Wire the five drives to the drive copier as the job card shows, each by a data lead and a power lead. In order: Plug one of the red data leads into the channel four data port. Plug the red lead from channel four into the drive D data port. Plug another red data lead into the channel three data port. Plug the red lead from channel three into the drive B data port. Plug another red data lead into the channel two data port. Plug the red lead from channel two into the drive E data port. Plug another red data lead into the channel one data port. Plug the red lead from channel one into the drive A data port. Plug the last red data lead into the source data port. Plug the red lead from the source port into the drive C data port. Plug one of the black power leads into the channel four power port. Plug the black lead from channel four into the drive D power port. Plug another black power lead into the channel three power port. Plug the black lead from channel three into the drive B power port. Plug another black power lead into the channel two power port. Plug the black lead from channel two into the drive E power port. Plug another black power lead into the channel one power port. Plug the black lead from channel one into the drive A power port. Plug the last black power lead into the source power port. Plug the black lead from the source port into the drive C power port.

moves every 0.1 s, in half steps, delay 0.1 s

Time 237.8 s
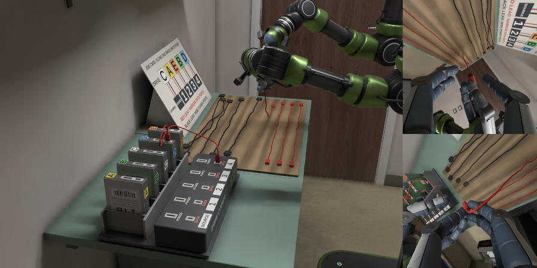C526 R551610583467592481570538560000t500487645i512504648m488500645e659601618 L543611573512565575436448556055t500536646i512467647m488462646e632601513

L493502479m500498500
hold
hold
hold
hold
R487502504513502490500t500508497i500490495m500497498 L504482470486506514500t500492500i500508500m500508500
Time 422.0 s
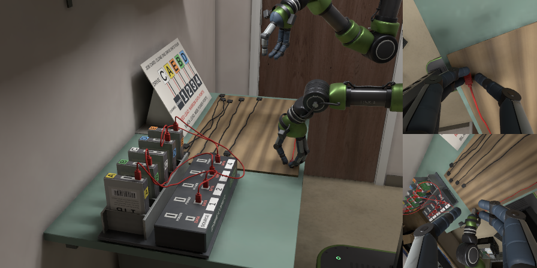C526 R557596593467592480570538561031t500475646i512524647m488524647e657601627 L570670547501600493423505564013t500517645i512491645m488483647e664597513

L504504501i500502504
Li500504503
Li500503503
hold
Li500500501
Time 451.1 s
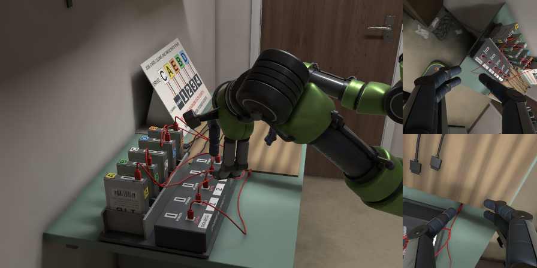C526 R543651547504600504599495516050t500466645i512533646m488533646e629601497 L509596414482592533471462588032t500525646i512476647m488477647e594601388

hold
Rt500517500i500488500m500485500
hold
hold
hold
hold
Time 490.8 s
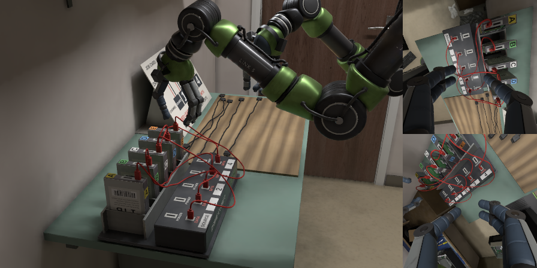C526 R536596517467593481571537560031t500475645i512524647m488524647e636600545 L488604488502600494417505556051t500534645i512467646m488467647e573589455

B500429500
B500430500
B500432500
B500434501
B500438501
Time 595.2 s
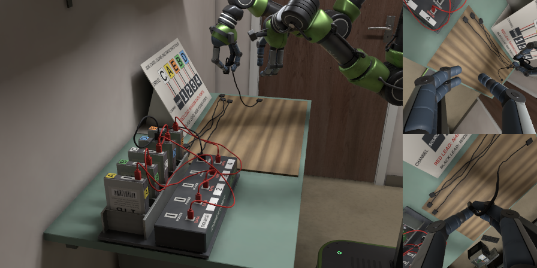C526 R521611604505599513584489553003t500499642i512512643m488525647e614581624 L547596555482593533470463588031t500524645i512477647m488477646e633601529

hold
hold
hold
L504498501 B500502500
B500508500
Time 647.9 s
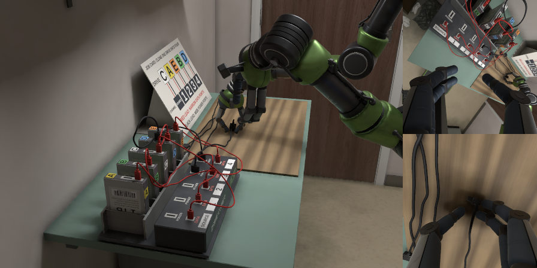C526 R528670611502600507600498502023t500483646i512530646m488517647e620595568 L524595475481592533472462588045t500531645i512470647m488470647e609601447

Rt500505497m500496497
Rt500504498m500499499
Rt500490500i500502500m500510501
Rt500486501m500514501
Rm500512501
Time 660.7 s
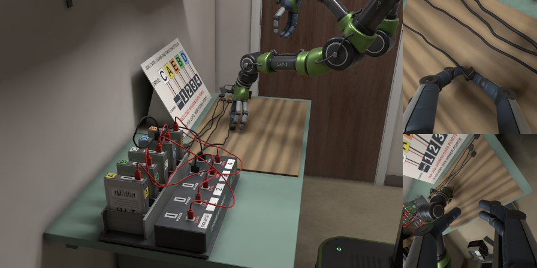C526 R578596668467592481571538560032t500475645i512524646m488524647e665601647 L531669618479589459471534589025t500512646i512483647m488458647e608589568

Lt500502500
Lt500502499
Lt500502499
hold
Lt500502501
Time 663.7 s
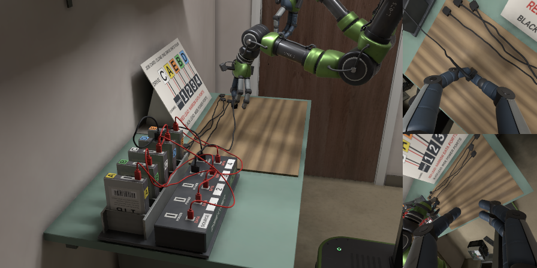C526 R578596668467592481570538560032t500475645i512524646m488524647e665601647 L532640604484595475468519593016t500508644i512493642m488458647e617596553

L539380437537502505500
L539390443531504508500
L533406451527504510500
L524436467
hold
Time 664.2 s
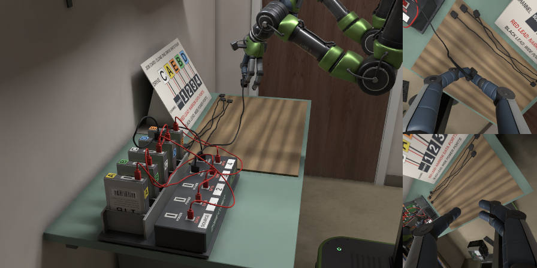C526 R578596668467592481570538560032t500475645i512524646m488524647e665601647 L539617593481598499469495595016t500508644i512493642m488458647e626599543

hold
L501496499
hold
hold
B500503500
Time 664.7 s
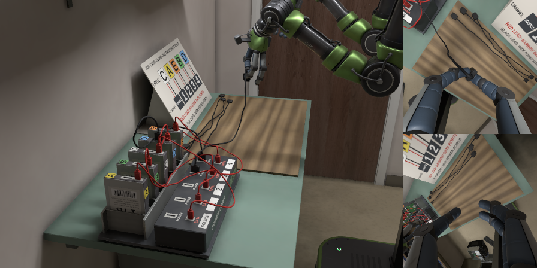C526 R577596668467592481571538560032t500475645i512524646m488524647e665601647 L540613591480598502470491595016t500508644i512493642m488458647e628600542

B500510500
B500521500
B500532500
B500542500
B500550500
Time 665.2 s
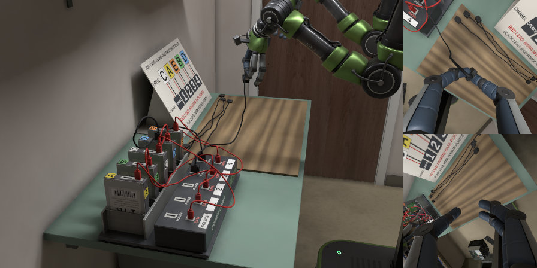C526 R576596662467592480570538560032t500475645i512524646m488524647e663601639 L539613584479598502470492595016t500508644i512493642m488458647e626600534

B500557500
B500562500
B500565500
B500566499
B500565499
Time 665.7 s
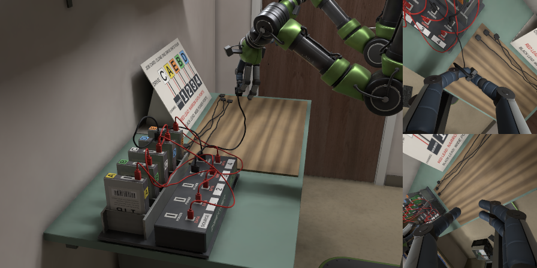C526 R566596627467592481571538560032t500475645i512524646m488524647e653601603 L529613550480598502470491595016t500508644i512493642m488458647e615600498

B500562500
B500557500
B500550500
B500542500
B500532500
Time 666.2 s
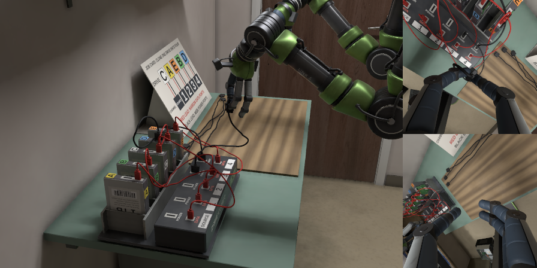C526 R559595599467593481571537560032t500475645i512524646m488524647e646601579 L521613522480598503470491595016t500508644i512493642m488458647e609600474

B500522500
B500510500
hold
hold
hold
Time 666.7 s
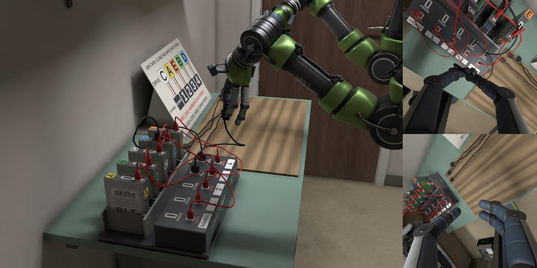C526 R556596590467593481571537560032t500475645i512524646m488524647e644601570 L519613513480598503470491595016t500508644i512493642m488458647e606600465

hold
hold
L466488481497500497500
L430478468496500493500
L398466456493500490500
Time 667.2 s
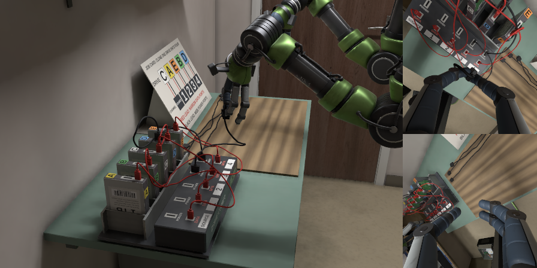C526 R556596590467592481571538560032t500475645i512524646m488524647e644601570 L517612512480598502470492595016t500508644i512493642m488458647e602599466

L383462451493500487500
L379458447493502487500
L379458441496502487500
L380462437500502489500
L379468435501500490500
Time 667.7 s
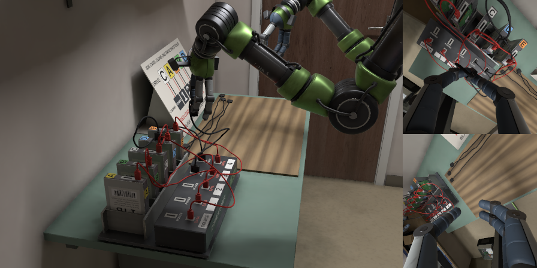C526 R556596591467592481571538560032t500475645i512524646m488524647e644601570 L493605502489599498470499595016t500508644i512493642m488458647e576589468

L377478434503498491500
L380488434501498493500
L390510438
L409530448
L443550464499500499500
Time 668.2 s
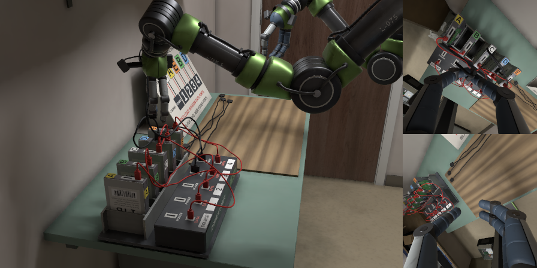C526 R556596591467592481571538560032t500475645i512524646m488524647e644601570 L469603489496600499469500595016t500508644i512493642m488458647e557575464

L473558482
L493544493499500501500
L501524499
L503508500
hold
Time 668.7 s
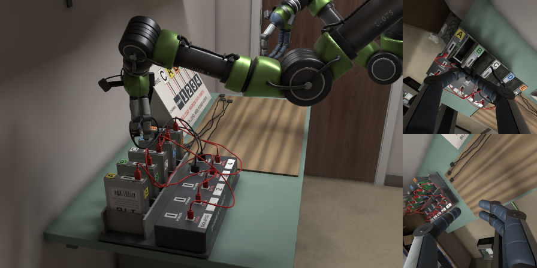C526 R556596591467592481571538560032t500475645i512524646m488524647e644601570 L463612486496600498470500595016t500508644i512493642m488458647e555574463

hold
hold
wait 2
R504498501 L504496504
hold
hold
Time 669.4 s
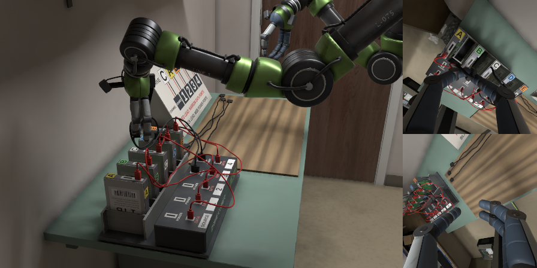C526 R556596591467592481571538560032t500475645i512524646m488524647e644601570 L463612486496600498469500595016t500508644i512493642m488458647e555574464

hold
hold
L506506497
L508514497
L511520497
L511522497
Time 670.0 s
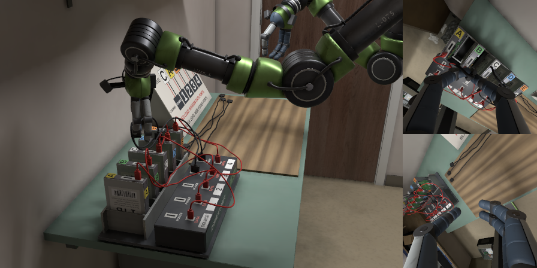C526 R556596591467592481571538560032t500475645i512524646m488524647e644601570 L463613487496600498470500595016t500508644i512493642m488458647e556575464

L508526497
L506528497
L504532499
L503532500
L500530500
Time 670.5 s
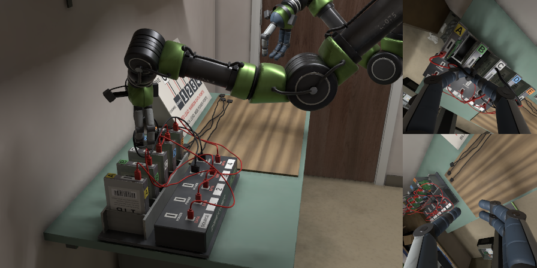C526 R556596591467592481571538560032t500475645i512524646m488524647e644601570 L465619486496600498470500595016t500508644i512493642m488458647e558577463

L499526501
L496522501
L494520503
L494516503
L497514503
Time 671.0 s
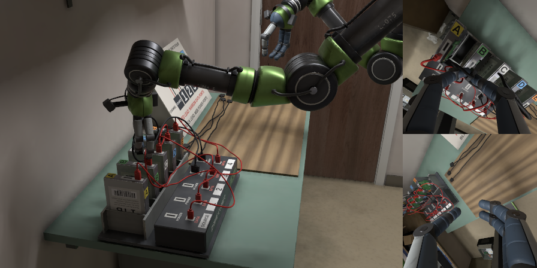C526 R556596591467592481571538560032t500475645i512524646m488524647e644601570 L464624486496600498470501595016t500508644i512493642m488458647e558576463

L499510501
L500510500
hold
hold
hold
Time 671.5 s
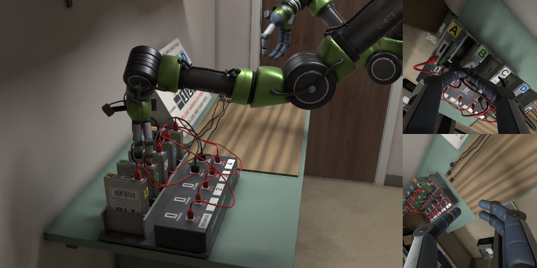C526 R556596591467592481571538560032t500475645i512524646m488524647e644601570 L463627487496600498470501595016t500508644i512493642m488458647e557576464

hold
L501504499
L501510499
L501514499
L503514500
L503514500
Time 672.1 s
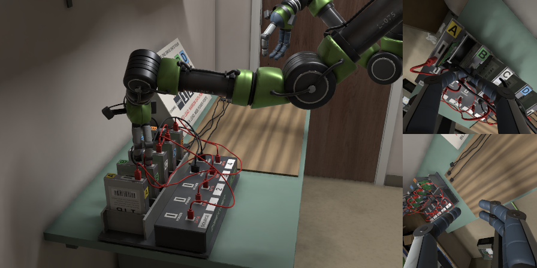C526 R556596591467592481571538560032t500475645i512524646m488524647e644601570 L463629486496600498469501595016t500508644i512493642m488458647e557576464

L504512499
hold
hold
hold
hold
L501500499
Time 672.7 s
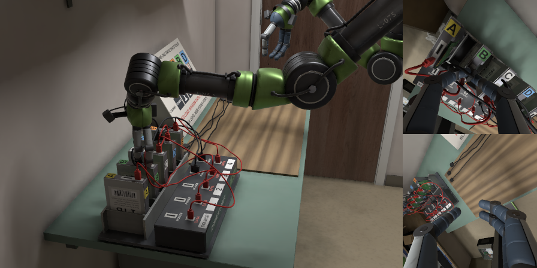C526 R557596591467592481571538560032t500475645i512524646m488524647e644601570 L463631487496600498470500595016t500508644i512494642m488458647e557576463

L499500499
hold
L497500500
L497500500
L496500499
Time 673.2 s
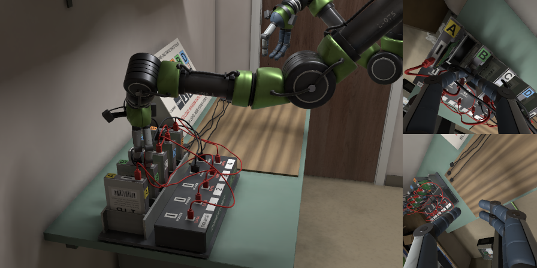C526 R557596591467592481571538560032t500475645i512524646m488524647e644601570 L462631487496600498469500595016t500508644i512493642m488458647e557575464

L497502500
hold
L501506499
L501508499500500503500
R500500500 L506510497503500511500
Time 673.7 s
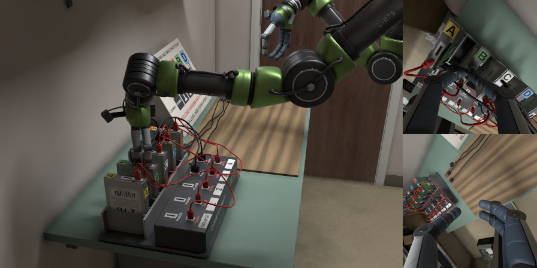C526 R557596591467592481571538560032t500475645i512524646m488524647e644601570 L462631487496600498469500595016t500508644i512493642m488458647e556575464

L508514497506500520500
L513518496509500528500
L514520494509500531500
L513522496506500525500
L508524497
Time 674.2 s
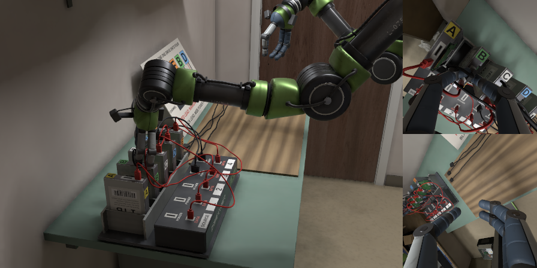C526 R557596591467592481571538560032t500475645i512524646m488524647e644601570 L463631486478597503470490595016t500509644i512494642m488458647e567584462

L506526497
L503528497
L503530497500500494500
L503532497498500487500
L503532497497500483500
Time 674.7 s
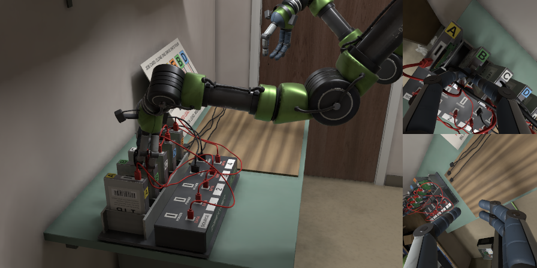C526 R557596591467592481571538560032t500475645i512524646m488524647e644601570 L463632486475597503470489595016t500509644i512494641m488458647e568585462

L504530499495500479500
hold
hold
hold
hold
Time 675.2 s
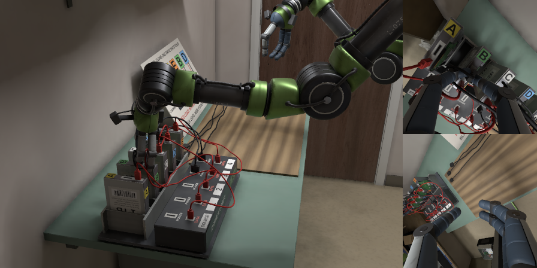C526 R557596591467592481571538560032t500475645i512524646m488524647e644601570 L463633486483599502469493595016t500508643i512493641m488458647e564582462

hold
hold
R497500497
R496500496
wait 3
L508520497
L508514497
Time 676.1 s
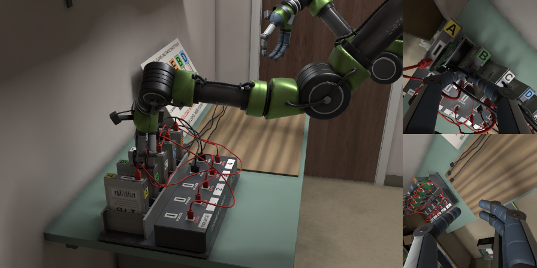C526 R556596591467592481571538560032t500475645i512524646m488524647e643601570 L463633486483599502469493595016t500508643i512493641m488458647e564581462

L508508497
L508502497
L508496497
L508492497
L507490498
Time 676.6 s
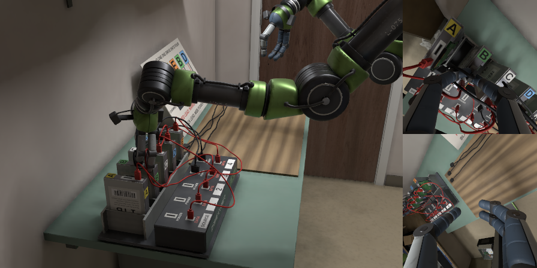C526 R556596591467592481571538560032t500475645i512524646m488524647e644601570 L463632486484599501470494595016t500509644i512494641m488458647e564582462

hold
hold
hold
hold
hold
R507498501
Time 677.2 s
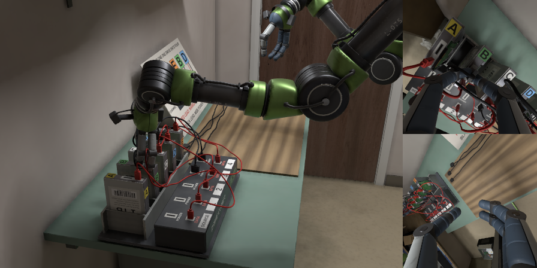C526 R556596591467592481571538560032t500475645i512524646m488524647e644601570 L464632486485599501470494595017t500510645i512495642m488458647e564582462

hold
R508498500
hold
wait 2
L506496500t500490495i500516491m500508500
L506498500t500525500i500471505m500512499
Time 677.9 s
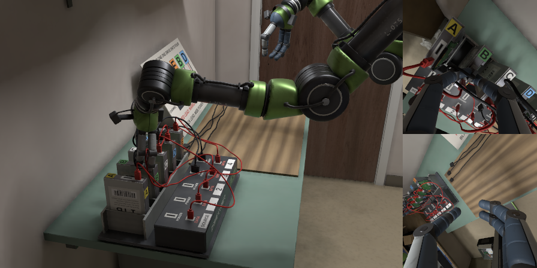C526 R556596591467592481571538560032t500475645i512524646m488524647e644601569 L464632486485599501470494595017t500510645i512495642m488458647e564582462

Lt500538499i500458505m500503500
Lt500542498i500450502m500493500
R501500501 Lt500518499i500477500
Lt500501501i500490499
Lm500498500
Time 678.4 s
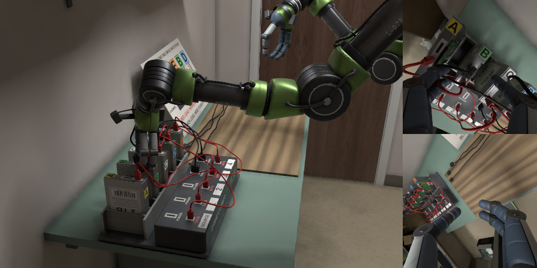C526 R557596591467592481571538560032t500475645i512524646m488524647e644601570 L464632486485599501470494595076t500550644i512455646m488459647e564582462

Lt500496501
L503494497i500497500
L506488497i500498500m500499499
L506482497
L506478497i500499500
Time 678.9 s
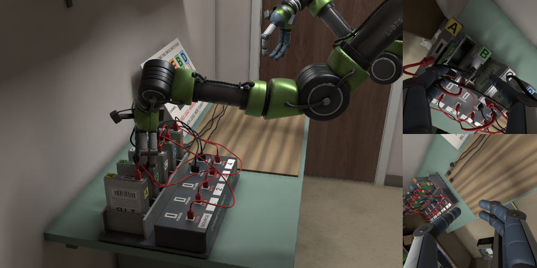C526 R557596591467592481571538560032t500475645i512524646m488524647e644601570 L464632486485599501470494595072t500544645i512455646m488457647e564582462

L506470497i500500501
L508460497
L511452497i500500501
L511452497i500501500
L508464497m500500501
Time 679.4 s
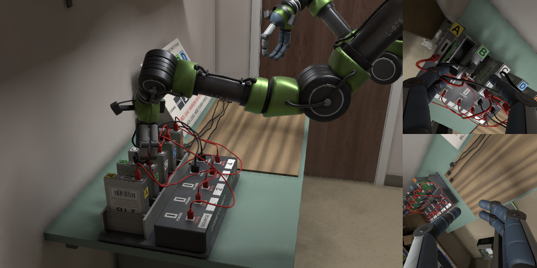C526 R557596591467592481571538560032t500475645i512524646m488524647e644601570 L465625486485599501470494595071t500544645i512456647m488457646e565582462

hold
L504490499
Lm500501500
hold
Li500501500
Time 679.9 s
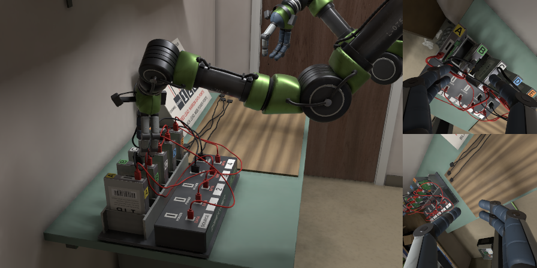C526 R557596591467592481571538560032t500475645i512524646m488524647e644601570 L466621485485599501470494595071t500544645i512457647m488457647e565582462

hold
hold
hold
R500498500
hold
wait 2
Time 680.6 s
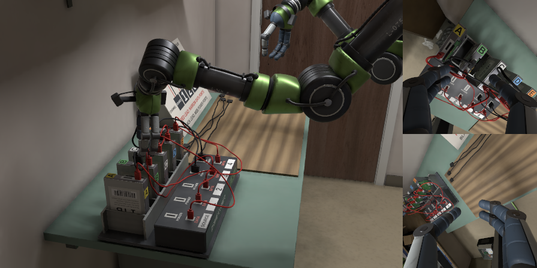C526 R556596591467592481571538560032t500475645i512524646m488524647e644601570 L466621486485599501470494595070t500544645i512457647m488457647e565582462

hold
Lt500480500i500518500
Lt500473500
hold
hold
hold
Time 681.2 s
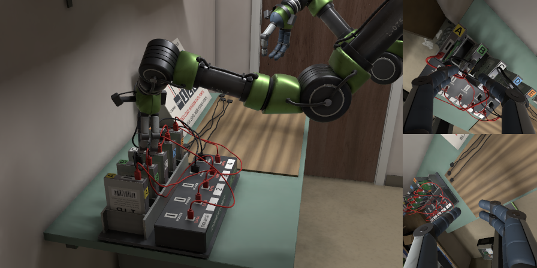C526 R556596591467592481571538560032t500475645i512524646m488524647e644601570 L466621486485599501470494595039t500521646i512473647m488457647e565582462

hold
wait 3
L499504501499500496500
L496510501497500492500
L492516503497500489500
R503500500 L490518504497500489500
